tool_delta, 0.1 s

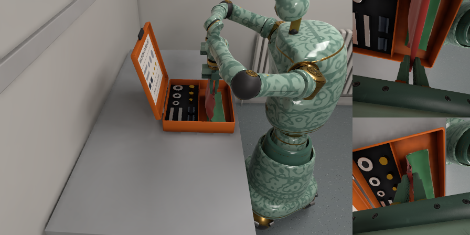R 158 674 1249, -1 100 0, 100 1 -6, 10. L 149 676 1033, 0 100 0, 100 0 -7, 9. Base. Camera 861, -2 62 78, 100 2 0

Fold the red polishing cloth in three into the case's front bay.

R500511504500500500491 L500511504500500500491 B500500500
